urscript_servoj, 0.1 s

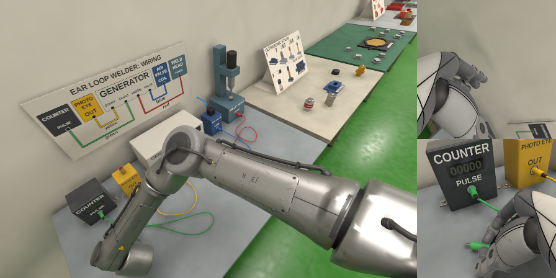R joints 83 13 -110 80 -155 61 -6, 661 91 5, 38 55 -75, 80 -59 -2, 0, tips 18 41 123, 20 62 123, 7 47 73, -11 45 67. L joints 14 54 38 121 -107 82 -72, 534 385 475, 62 -77 -14, -66 -61 44, 104, tips 9 10 133, 25 -112 135, 6 -113 135, -11 -113 131. Torso joints 744. Base. Camera 243 -50 704, 54 -45 -71, -70 -72 -7
servoj([1.4505, 0.2208, -1.9201, 1.3963, -2.7133, 1.0708, -0.0994]) # right
rq_move(255) # right
set_thumb([0.018, 0.041, 0.123]) # right
set_index([0.020, 0.062, 0.123]) # right
set_middle([0.007, 0.047, 0.073]) # right
set_ring([-0.011, 0.045, 0.067]) # right
servoj([0.2404, 0.9432, 0.6696, 2.1147, -1.8749, 1.4268, -1.2652]) # left
rq_move(0) # left
set_thumb([0.009, 0.010, 0.133]) # left
set_index([0.025, -0.112, 0.135]) # left
set_middle([0.006, -0.113, 0.135]) # left
set_ring([-0.011, -0.113, 0.131]) # left
set_torso([0.744])
set_base([0.000, 0.000, 0.0000])

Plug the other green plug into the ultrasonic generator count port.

servoj([1.4478, 0.2210, -1.9154, 1.4012, -2.7188, 1.0711, -0.0888]) # right
set_thumb([0.020, 0.057, 0.116]) # right
set_index([0.022, 0.048, 0.116]) # right
set_middle([0.007, 0.047, 0.069]) # right
set_ring([-0.011, 0.046, 0.064]) # right
set_base([0.000, 0.000, 0.0003])
